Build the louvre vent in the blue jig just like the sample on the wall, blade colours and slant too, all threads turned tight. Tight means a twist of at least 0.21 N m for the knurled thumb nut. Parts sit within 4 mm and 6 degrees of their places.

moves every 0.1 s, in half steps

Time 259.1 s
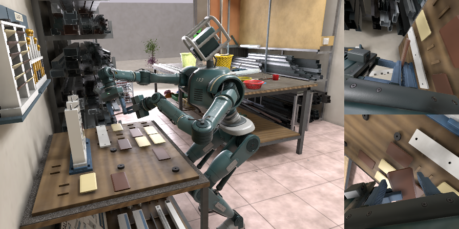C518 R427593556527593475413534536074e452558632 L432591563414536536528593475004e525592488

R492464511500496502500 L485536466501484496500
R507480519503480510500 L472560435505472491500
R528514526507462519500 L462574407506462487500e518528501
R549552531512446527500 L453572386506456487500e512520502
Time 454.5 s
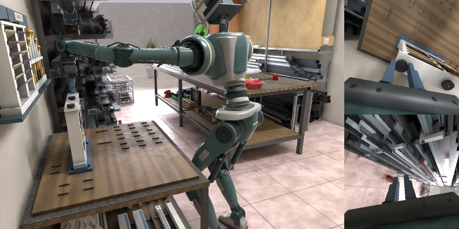C518 R470546684428558539449418527013e572510705 L376559548499600501545501411029e446517523

L500502500498618500500
L500502500498618500500
L500502500498616500500
L500502500500616500500
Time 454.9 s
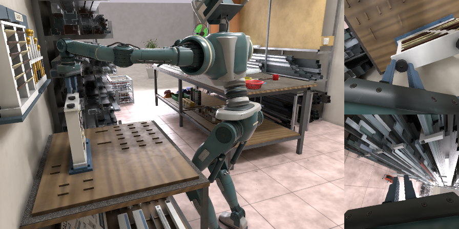C518 R470546684428558539449418527013e572510705 L376559548499600501464500407029e446517522

L500502500498616498500
L500502500498616498500e502492502
L500502500498618500500
L500502498500618500500
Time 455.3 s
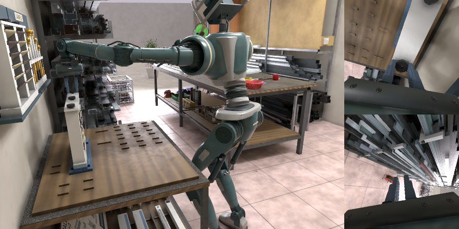C518 R470546684428558539449418527013e572510705 L376559548499600501407499465029e446516522

L500502498500616500500
L500502500498616500500
L500502500498616500500
L500502500498616498500
